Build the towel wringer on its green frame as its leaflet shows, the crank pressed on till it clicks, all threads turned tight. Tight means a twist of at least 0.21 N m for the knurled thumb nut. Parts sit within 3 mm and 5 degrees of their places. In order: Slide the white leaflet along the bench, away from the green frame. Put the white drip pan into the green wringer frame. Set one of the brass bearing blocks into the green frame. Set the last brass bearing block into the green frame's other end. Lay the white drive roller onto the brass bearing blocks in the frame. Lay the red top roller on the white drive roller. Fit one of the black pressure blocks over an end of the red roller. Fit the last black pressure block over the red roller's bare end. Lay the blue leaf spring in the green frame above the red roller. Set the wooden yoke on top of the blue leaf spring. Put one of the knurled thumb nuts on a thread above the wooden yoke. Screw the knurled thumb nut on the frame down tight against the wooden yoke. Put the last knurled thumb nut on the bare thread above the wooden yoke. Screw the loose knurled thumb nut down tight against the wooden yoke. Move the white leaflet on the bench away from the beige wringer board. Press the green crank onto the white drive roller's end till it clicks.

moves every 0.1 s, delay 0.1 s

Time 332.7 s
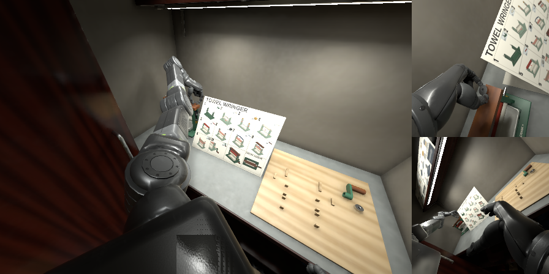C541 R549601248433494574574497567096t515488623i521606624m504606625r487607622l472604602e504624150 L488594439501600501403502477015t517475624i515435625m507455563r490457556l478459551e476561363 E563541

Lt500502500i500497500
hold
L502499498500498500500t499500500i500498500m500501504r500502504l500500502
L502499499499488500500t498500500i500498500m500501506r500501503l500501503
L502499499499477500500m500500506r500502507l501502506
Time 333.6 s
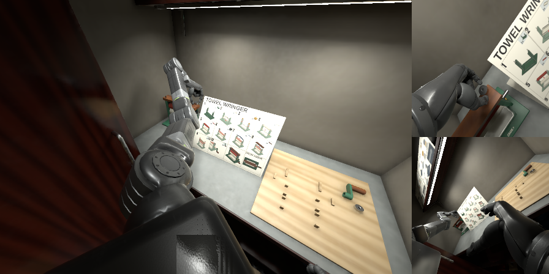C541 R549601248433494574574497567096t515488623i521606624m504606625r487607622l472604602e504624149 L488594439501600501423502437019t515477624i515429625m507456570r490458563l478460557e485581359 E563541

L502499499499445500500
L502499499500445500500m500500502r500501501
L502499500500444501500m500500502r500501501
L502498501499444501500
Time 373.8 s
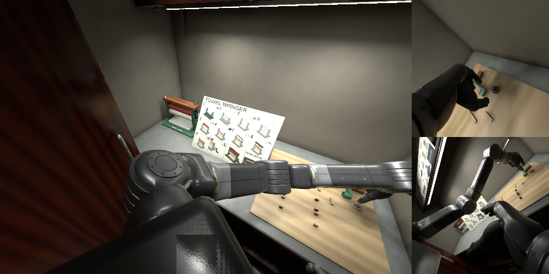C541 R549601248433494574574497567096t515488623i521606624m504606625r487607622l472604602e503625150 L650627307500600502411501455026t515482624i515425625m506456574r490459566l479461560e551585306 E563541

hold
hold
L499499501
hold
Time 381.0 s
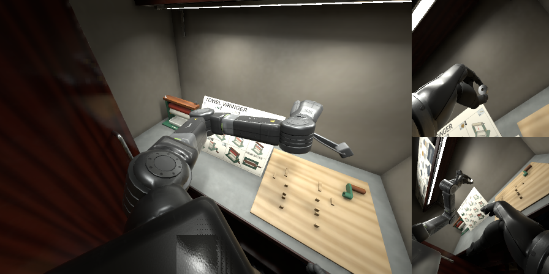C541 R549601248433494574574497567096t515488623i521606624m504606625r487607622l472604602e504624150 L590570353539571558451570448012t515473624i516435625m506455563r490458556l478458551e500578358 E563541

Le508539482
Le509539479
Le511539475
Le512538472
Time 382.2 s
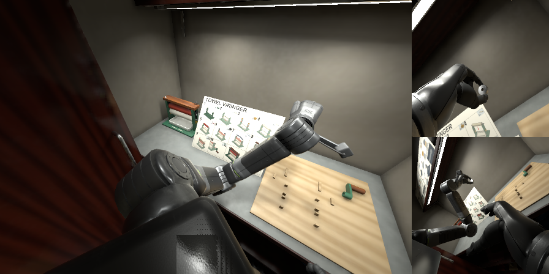C541 R549601248433494574574497567096t515488623i521606624m504606625r487607622l472604602e504624150 L590570353539571558451570448012t515473624i516435625m506455563r490458556l478458551e516618317 E563541

Le511507474
hold
hold
hold
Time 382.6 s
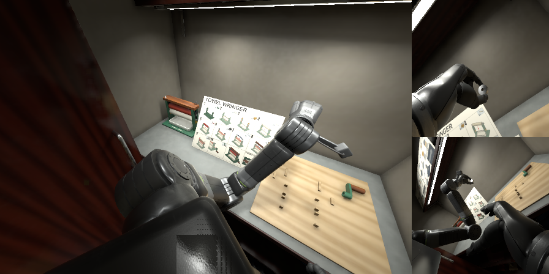C541 R549601248433494574574497567096t515488623i521606624m504606625r487607622l472604602e504624150 L590570353539571559451570448012t515473624i516435625m506455563r490458556l478458551e519620311 E563541

hold
B499501499
L501499500 B494507491
B486517476
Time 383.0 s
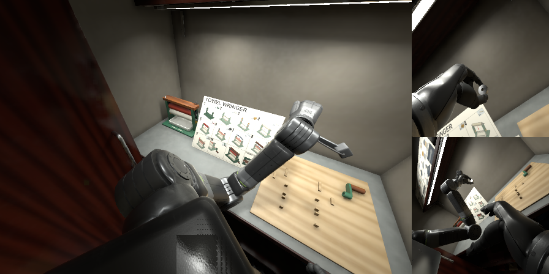C541 R549601248433493574574497567096t515488623i521606624m504606625r487607622l472604602e503624151 L589570353539571559451570448012t515473624i516435625m506455563r490458556l478458551e518620311 E563541

B477529459
B470539446
B464546437
B461550431
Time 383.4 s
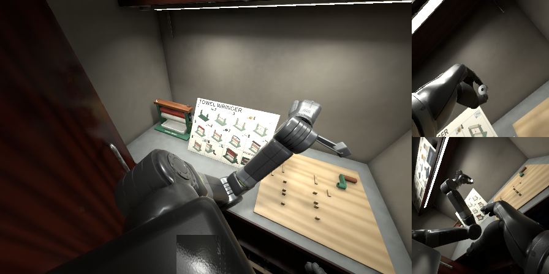C541 R548601249432494573574497567096t515488623i521606624m504606625r487607622l472604602e503624151 L589570354539571559451570448012t515473624i516435625m506455563r490458556l478458551e518620312 E563541

B461550431
B464547435
B469540444
B476531457
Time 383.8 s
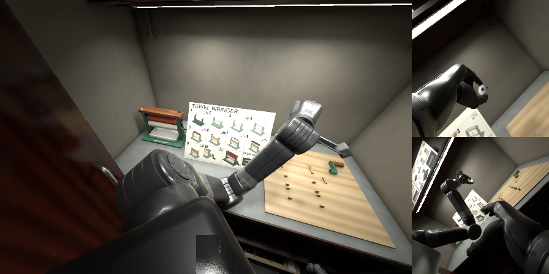C541 R550601248433494574574497567096t515488623i521606624m504606625r487607622l472604602e506625150 L590569353539571559451570448012t515473624i516435625m506455563r490458556l478458551e521619311 E563541

B484520472
hold
hold
hold
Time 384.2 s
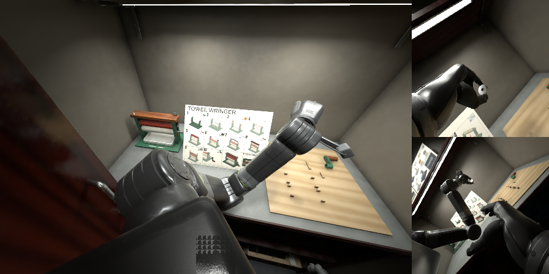C541 R550601248433494574574497567096t515488623i521606624m504606625r487607622l472604602e505625150 L591570353539571559451570448012t515473624i516435625m506455563r490458556l478458551e521619310 E563541

Lt502488497i501510498r500499500
hold
hold
hold
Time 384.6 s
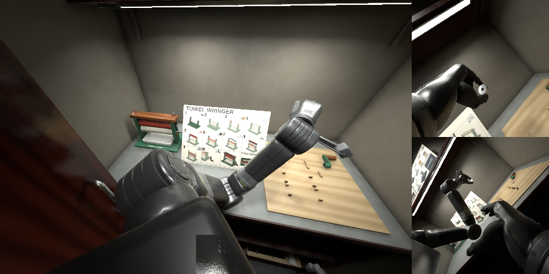C541 R549601248433494574574497567096t515488623i521606624m504606625r487607622l472604602e504624150 L590569353539571559451570448012t517472624i515435626m506455563r490457556l478458551e519620311 E563541

hold
hold
L490499504499495499500e494499511
L477498508497489497500e487497521
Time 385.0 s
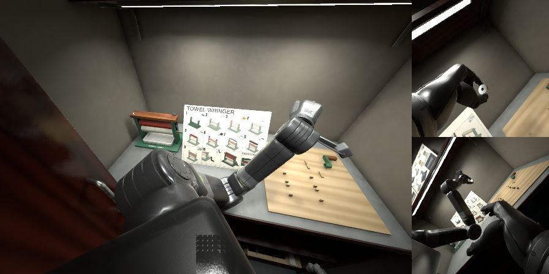C541 R549601248433494574574497567096t515488623i521606624m504606625r487607622l472604602e503624150 L588570354538571559452570447012t517472624i515435626m506455563r490457556l478458551e518619312 E563541

L465498513496484495500t499489497i501512496e485497523
L460498515495482494500e490499512
L458498515494481495500e496501503
L459497515494481495500
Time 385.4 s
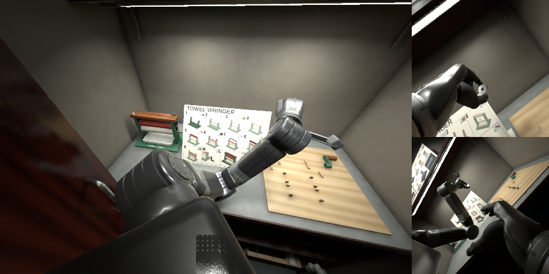C541 R549601248433494574574497567096t515488623i521606624m504606625r487607622l472604602e504624150 L573569359529572562471569433012t516472624i515435625m506455563r490457556l478458551e514619317 E563541

L460497515495480495500
L460498515495480495500
L459497515495480495500
L458497516495480495500
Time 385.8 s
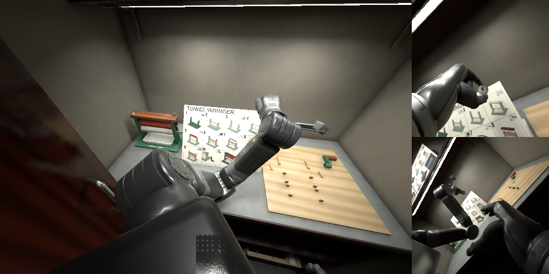C541 R549601248433494574574497567096t515488623i521606624m504606625r487607622l472604602e504624150 L556568365518575563496565424012t516472624i515435625m506455563r490457556l478458551e514619318 E563541

L459497516495480495500
L458497516494480494500
L459497516494480494500
L459497516495481495500e505494507
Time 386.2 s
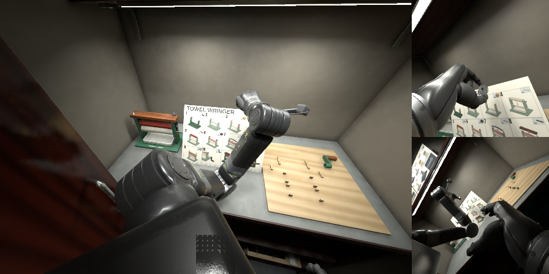C541 R549601248433494574574497567096t515488623i521606624m504606625r487607622l472604602e504624150 L539568372508579561522558422012t516472624i515435625m506455563r490457556l478458551e515617320 E563541

L459496516495481495500e511494501
L459497516495481495500e512492501
L460497516495480495500
L459497516495480495500e506489510
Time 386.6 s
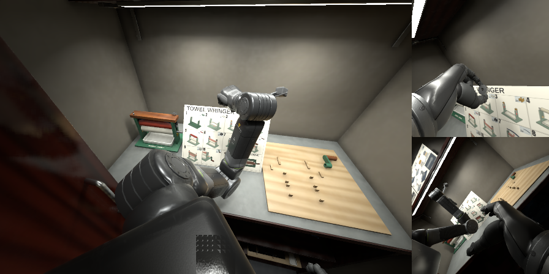C541 R549601248433494574574497567096t515488623i521606624m504606625r487607622l472604602e504624150 L522567378499583556546550427012t516472624i515435625m506455563r490457556l478458551e518614322 E563541

L458496516495480495500e509487509
L459497516495481495500e514485506
L459497516495480495500e514484509
L459497516495480495500e515481510
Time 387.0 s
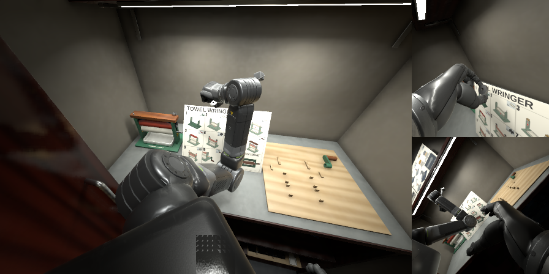C541 R549601248433494574574497567096t515488623i521606624m504606625r487607622l472604602e504624150 L505566384491587548568540438012t516472624i515435625m506455563r490457556l478458551e523609325 E563541

L458497516495481495500e515478511
L456497517495481495500e515474512
L455499517495481495500e514472514
L454501517494480495500e504474520
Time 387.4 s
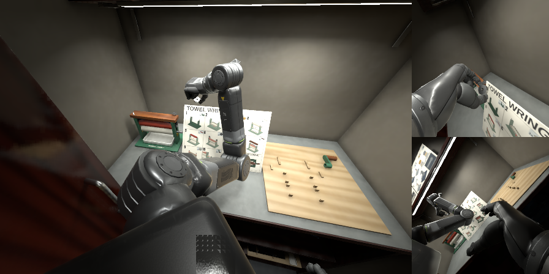C541 R549601248433494574574497567096t515488623i521606624m504606625r487607622l472604602e504624150 L487566391487592538584530456012t516472624i515435625m506455563r490457556l478458551e529599330 E563541

L453503516494481495500e499473523
L451504516494481494500e494472525
L450507516493482494500e487474528
L447508516493482494500
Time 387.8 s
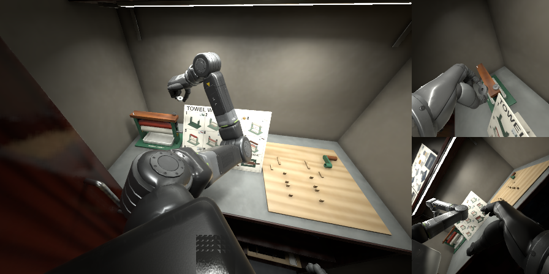C541 R549601248433494574574497567096t515488623i521606624m504606625r487607622l472604602e504624150 L468568397487596525595519477012t516472624i515435625m506455563r490457556l478458551e527588340 E563541

L445510516493482494500
L445511515493482493500
L445512515493482493500
L444512515493482493500
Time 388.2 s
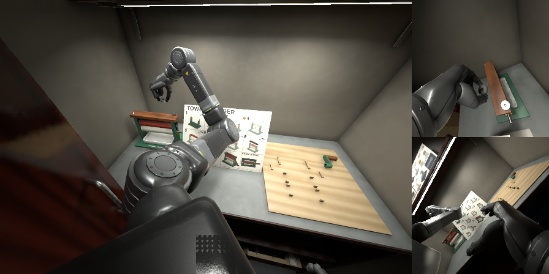C541 R549601248433494574574497567096t515488623i521606624m504606625r487607622l472604602e504624150 L445573403491599512600509500012t516472624i515435625m506455563r490457556l478458551e514579352 E563541

L445511515493482494500t499489497i502511497
L446512513494482494500
L450512510496481496500
L453511508498480497500
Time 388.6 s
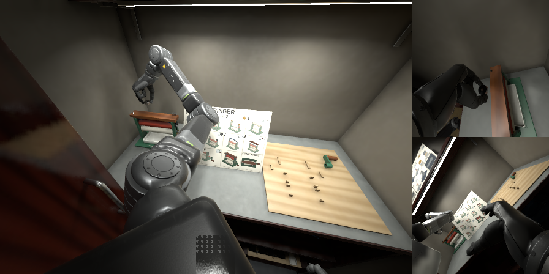C541 R549601248433494574574497567096t515488623i521606624m504606625r487607622l472604602e504624149 L424579408498600502597501525012t514472624i515435625m506455563r490457556l478458551e494569361 E563541

L457509505499480498500
L462509503500481499500
L470507501500484500500
L479506501501488501500
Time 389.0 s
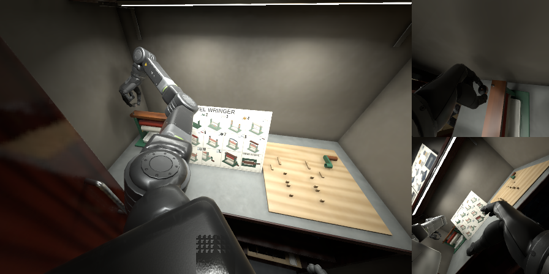C541 R550601248433494574574497567096t515488623i521606624m504606625r487607622l472604602e505624149 L408583410500600500587500549012t514472624i515435625m506455563r490457556l478458551e476562363 E563541

L490508500501493501500
L498512500
L502513500
L502510500
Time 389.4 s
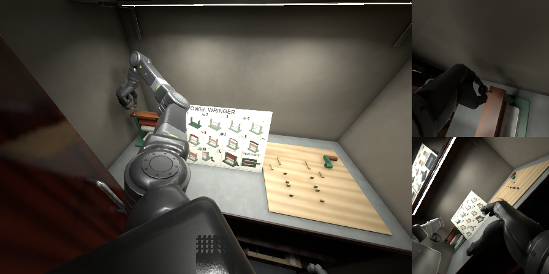C541 R550601248433494574574497567096t515488623i521606624m504606625r487607622l472604602e505625150 L405588410499600500584500554012t514472624i515435625m506455563r490457556l478458551e473562363 E563541

L502505499
L501501499
hold
hold
Lt502489497
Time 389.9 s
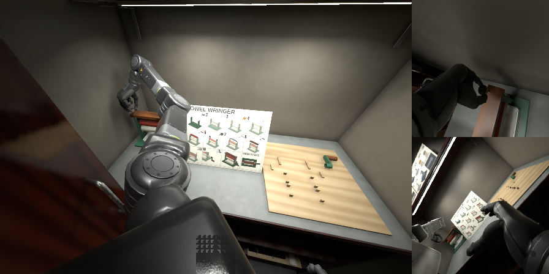C541 R550601248433494574574497567096t515488623i521606624m504606625r487607622l472604602e505624150 L405590410499600500584500554012t514472624i515435625m506455563r490457556l478458551e473563363 E563541

hold
hold
L503498498
L504498498
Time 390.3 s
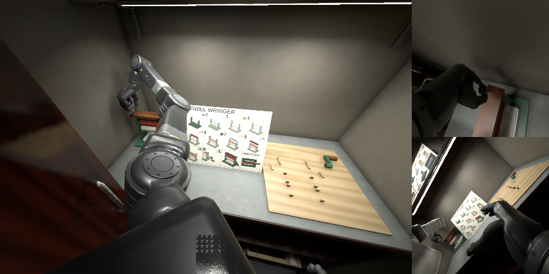C541 R550601248433494574574497567096t515488623i521606624m504606625r487607622l472604602e505624150 L405589410499600500584500554012t516472624i515435625m506455563r490457556l478458551e473563363 E563541

hold
hold
L502498499
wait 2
L501501499
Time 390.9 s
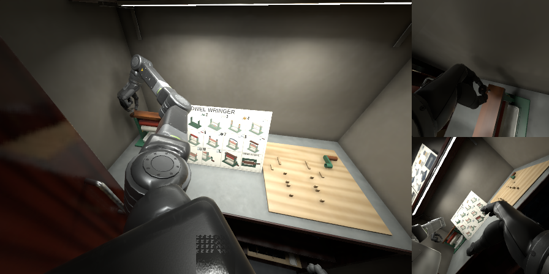C541 R550601248433494574574497567096t515488623i521606624m504606625r487607622l472604602e505624150 L406589410499600500584500554012t516472624i515435625m506455563r490457556l478458551e474564363 E563541

L500503500500501499500
L500505500
L499504499
L500504499
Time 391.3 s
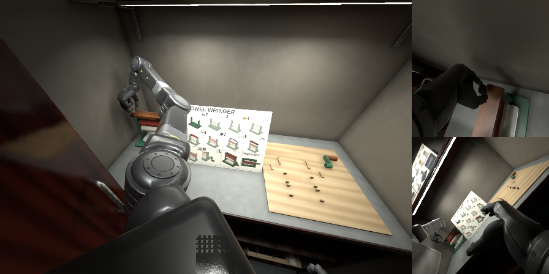C541 R550601248433494574574497567096t515488623i521606624m504606625r487607622l472604602e505624150 L405591410500600500585500553012t516472624i515435625m506455563r490457556l478458551e474564363 E563541

L501504499
L502505499
L502504499
hold
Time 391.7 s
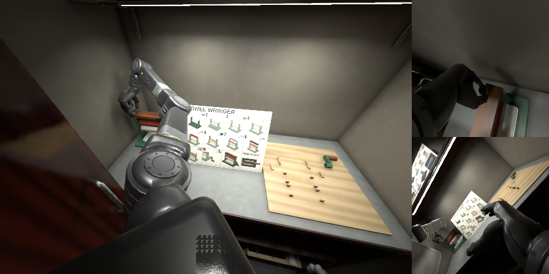C541 R549601248433494574574497567096t515488623i521606624m504606625r487607622l472604602e505624149 L405594410500600500585500553012t516473624i516436625m506455563r490457556l478458551e474565362 E563541

L502498499
hold
L501498499
hold
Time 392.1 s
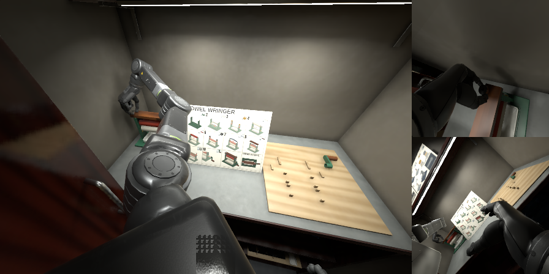C541 R549601248433494574574497567096t515488623i521606624m504606625r487607622l472604602e505624149 L405593410500600500585500553012t516473624i516436625m506455563r490457556l478458551e474565362 E563541

Lt499488497
hold
L501498498500507500500t499486496i502512497
L501498498500523500500t499485496
L502498499500538501500
L502498499500545501500i501512496
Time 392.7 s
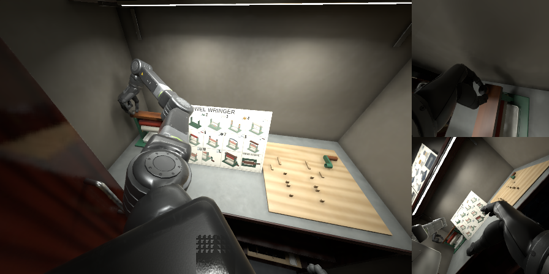C541 R550601248433494574574497567096t515488623i521606624m504606625r487607622l472604602e505624149 L405593410501600500593499536012t516473624i516436625m506455563r490457556l478458551e480569362 E563541

L501499499500547501500i501513496
L501499498500548501500
L501498498500548501500
L501498498500548500500
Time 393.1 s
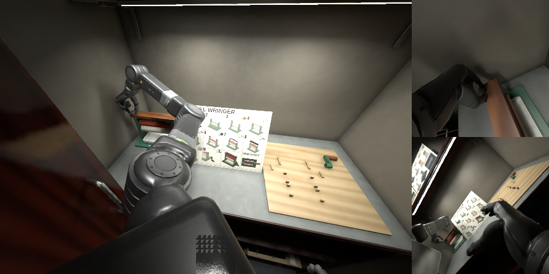C541 R549601248433494574574497567096t515488623i521606624m504606625r487607622l472604602e505624149 L404593410500600500597500474012t517472624i515435625m506455563r490457556l478458551e488573361 E563541

L501498499500541500500
L501498498501524501500
L502498498501509501500t497488497
hold
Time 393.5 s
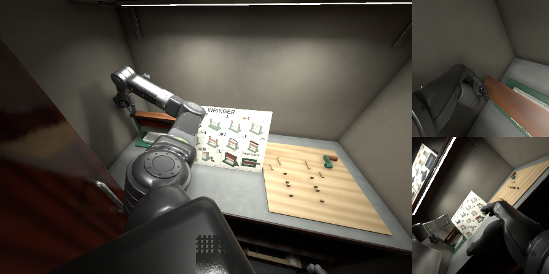C541 R549601248433494574574497567096t515488623i521606624m504606625r487607622l472604602e505624149 L404593410500600501575500434011t517471624i515435625m506455563r490457556l478458551e488571361 E563541

hold
L502498499
hold
hold
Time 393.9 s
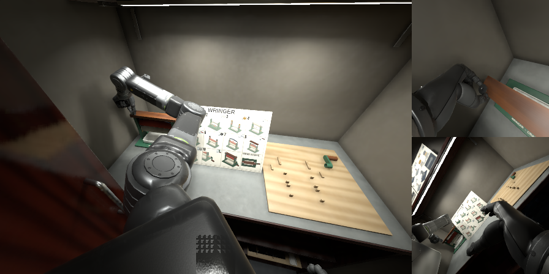C541 R550601248433494574574497567096t515488623i521606624m504606625r487607622l472604602e505624149 L405593410500600501575501434011t516471624i515434625m506455563r490457556l478458551e488571361 E563541

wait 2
Lt498495499i501507499
Lt500501500i500499500
hold
Lt500502500i500499500
Lt500502500i500499500
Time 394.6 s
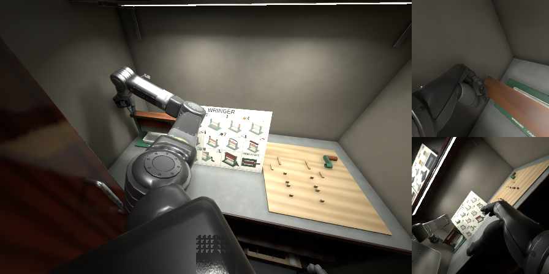C541 R549601248433494574574497567096t515488623i521606624m504606625r487607622l472604602e505624150 L405593410500600501575501434014t516473624i515432626m506455563r490457556l478458551e488571361 E563541

Lt500504500i500497500
Li500497499
Lm500500501r500500501l500500501
Lt499501500i500499500m500501505r500502503l500501503
Lt499501500m500501506r500503504l501503504
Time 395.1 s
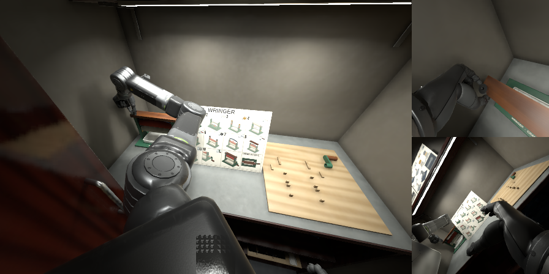C541 R549601248433494574574497567096t515488623i521606624m504606625r487607622l472604602e505624150 L405593411500600501575501434019t516476624i515429625m506455563r490457557l478458551e488571362 E563541

L502499501500500503500m500500506r500503505l500501504
L502498502501500507500i500501500m500500506r500501506l500501502
L503498502502487508500m500500505l500500502
L503499501503467504500m500501504r500499503
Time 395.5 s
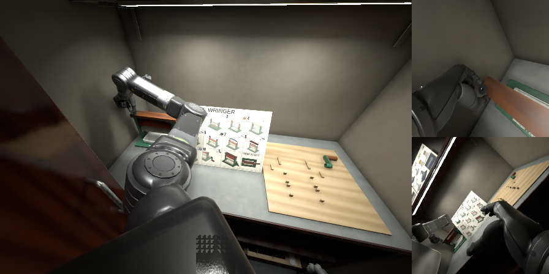C541 R550601248433494574574497567096t515488623i521606624m504606625r487607622l472604602e505625150 L404593411494600501575505434019t515477624i515429626m506456571r490460563l478460555e490573361 E563541

L503499501504451501500m500500502r500500502l501500502
L501498500504445500500
L501498500504444499500l500500502
L500498499505445499500l500500502
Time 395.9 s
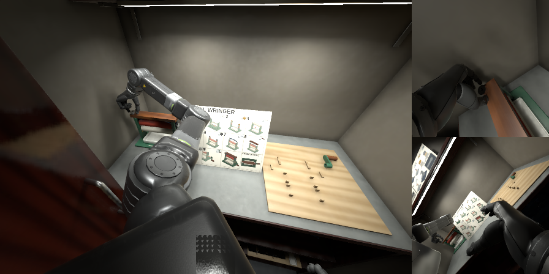C541 R549601248433494574574497567096t515488623i521606624m504606625r487607622l472604602e504624150 L405593411492600501599508493019t515477624i515429626m506456574r490460566l479461557e488573361 E563541

L501498499505448500500
L501498499504454500500
L502498500504459499500
L501499499503472499500
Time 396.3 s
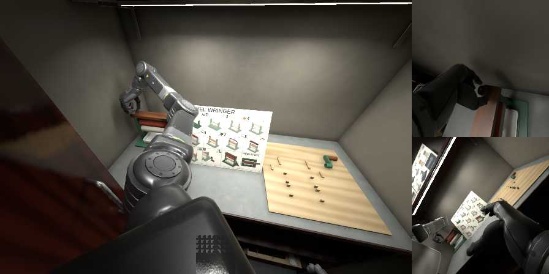C541 R549601248433494574574497567096t515488623i521606624m504606625r487607622l472604602e505624149 L405593411491600502582506557019t515477624i515429626m506456574r490460566l479461559e473564363 E563541

L501499498501487499500
hold
hold
hold
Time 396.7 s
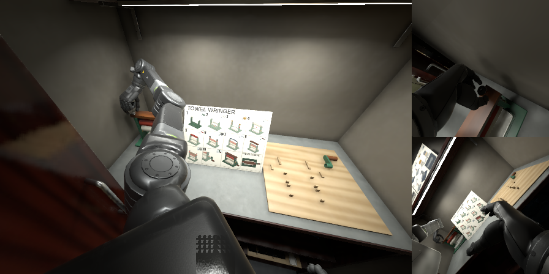C541 R550601248433494574574497567096t515488623i521606624m504606625r487607622l472604602e505625150 L405593411491600501570505571019t515477624i515429626m506456574r490460566l479461559e469561362 E563541

Lt499496500i500505500
Li500506500
Lt500496500i500506500
Lt500499500i500506500
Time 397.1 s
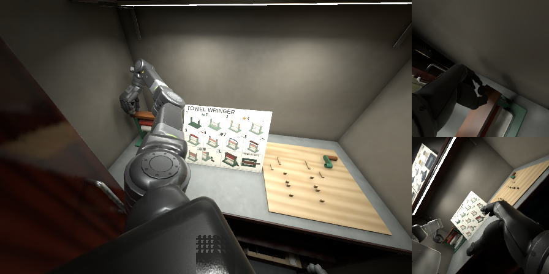C541 R550601248433494574574497567096t515488623i521606624m504606625r487607622l472604602e505624150 L405593411492600502570505571014t515474624i515433626m506456574r490460566l479461559e468560362 E563541

Lt500499500i500503499
Lt501494499i501507498m500500499r500499498l500500499
L502499500500506500500t501491498i501508497m500500497r500500497l501500497
L502499500499520500500t501490498i501509498
L503499499498533501500m500500497r500500497
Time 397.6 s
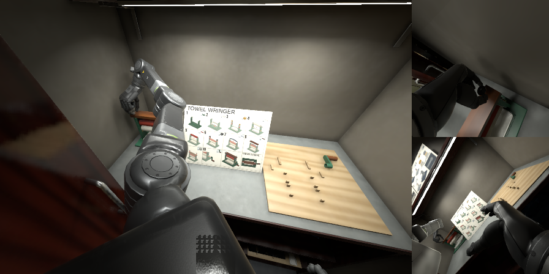C541 R550601248433494574574497567096t515488623i521606624m504606625r487607622l472604602e505624150 L405593412493600502577504563012t515473624i515435625m507456572r490460563l479461557e473563363 E563541

L503499499496542502500t500491498i501510498m500500497r500500497l500500498
L502499499496548502500t500490498i502511497m500500497l500500498
L502499499495552502500t499489497i502513496m500500497r500500497l500499498
L501499498495553502500t499487496i502515495m500500497l501499498
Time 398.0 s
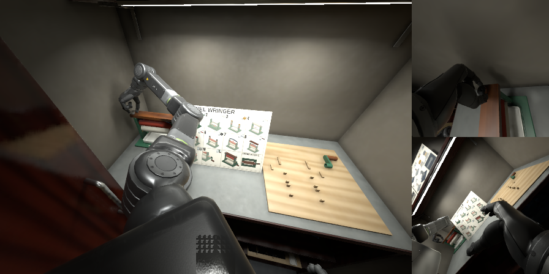C541 R549601248433494574574497567096t515488623i521606624m504606625r487607622l472604602e505624150 L405593412493600502600507506012t516472624i515436626m507456568r490460560l479460554e487574361 E563541

L501499498495553502500t499486496m500500497r500499497l500499498
L501499498496552501500m500500497l500499498
L501499498496553501500m500500497
L500498498496553501500r499499498l500499498
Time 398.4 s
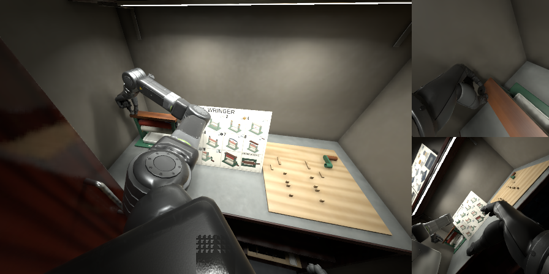C541 R549601248433494574574497567096t515488623i521606624m504606625r487607622l472604602e504624149 L405593412492600501579507438011t517472624i515436625m507456564r491459558l479459552e491573361 E563541

L500498498496553501500
L500499498496553501500m500499499r499499499
L500499499497553501500
L499498499497553501500t497487497r500498500
